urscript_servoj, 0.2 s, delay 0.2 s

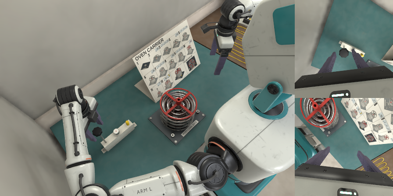R joints 123 43 -95 114 -61 96 19, 365 -164 263, 0 0 -100, 78 -62 0, 116. L joints 117 71 -103 92 99 -103 62, 437 448 207, 0 1 -100, 66 -75 -1, 66. Torso joints 384. Base. Camera 31 403 895, 49 -27 -83, -58 -81 -8
servoj([2.1475, 0.7569, -1.6585, 1.9850, -1.0650, 1.6834, 0.3385]) # right
rq_move(25) # right
servoj([2.0485, 1.2474, -1.8034, 1.6036, 1.7215, -1.7909, 1.0744]) # left
rq_move(124) # left
set_torso([0.384])
set_base([0.000, 0.000, 0.0000])

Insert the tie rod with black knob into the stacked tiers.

servoj([2.0072, 1.2653, -1.8114, 1.6262, 1.7038, -1.7413, 1.0760]) # left
set_base([0.000, 0.000, -0.0001])
